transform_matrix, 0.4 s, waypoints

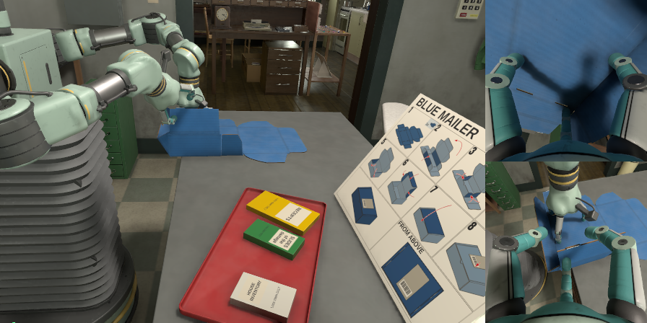R 485 -84 996, 22 80 -56, 76 -50 -41, 66, tips 0 -41 147, 36 21 147, -35 21 146. L 518 55 855, 0 0 -100, -51 -86 0, 138, tips 0 77 147, 66 -38 146, -67 -39 146. Base. Camera 582 -1014 1308, 9 88 -47, 100 -8 4
right matrix: 0.609 0.761 0.222 0.485 0.333 -0.499 0.800 -0.084 0.720 -0.414 -0.557 0.996; gripper: 0.066; thumb: 0.000 -0.041 0.147; index: 0.036 0.021 0.147; middle: -0.035 0.021 0.146
left matrix: 0.863 -0.505 0.002 0.518 -0.505 -0.863 0.000 0.055 0.001 -0.001 -1.000 0.855; gripper: 0.138; thumb: 0.000 0.077 0.147; index: 0.066 -0.038 0.146; middle: -0.067 -0.039 0.146
base: 0.000 0.000 0.000

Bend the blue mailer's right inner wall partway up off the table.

right matrix: 0.652 0.736 0.182 0.488 0.483 -0.588 0.649 -0.148 0.585 -0.335 -0.739 1.013; gripper: 0.065; index: 0.036 0.021 0.146; middle: -0.033 0.020 0.146
left matrix: 0.861 -0.508 0.002 0.516 -0.508 -0.861 -0.002 0.055 0.002 0.001 -1.000 0.838; gripper: 0.123; thumb: 0.000 0.070 0.148; index: 0.063 -0.033 0.148; middle: -0.056 -0.028 0.150
